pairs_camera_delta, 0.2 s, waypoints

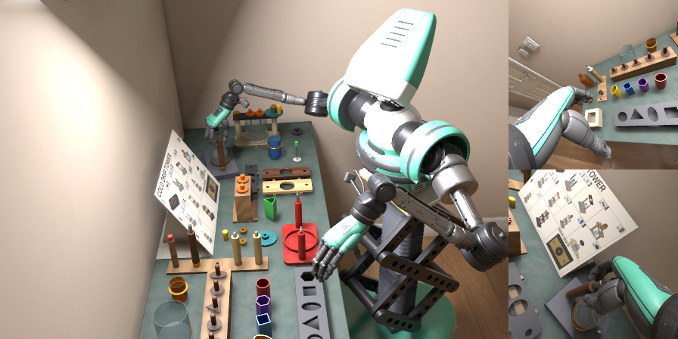R -136 -111 2143, 8 83 55, -86 34 -38, 27, tips 14 26 124, 24 68 125, 6 68 125, -10 40 61, -22 40 54. L 200 225 1313, 8 84 54, 91 -28 31, 96, tips 15 12 123, 21 -106 124, 4 -106 125, -12 -107 122, -28 -104 102. Base. Camera 1226, -8 -84 -54

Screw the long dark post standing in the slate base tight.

R: position x=+0 y=+0 z=+1 rotation rx=-2.1 ry=-21.0 rz=-14.3 grip=-1 thumb thumb_x=+1 thumb_y=+1 thumb_z=+1 index index_x=+0 index_y=-1 index_z=+1 middle middle_x=+1 middle_y=-3 middle_z=+0 ring ring_x=+0 ring_y=+0 ring_z=+6 little little_x=+1 little_y=-1 little_z=+5 | L: position x=+0 y=+0 z=+0 | base forward=+0 left=+0 turn_left=+0.0
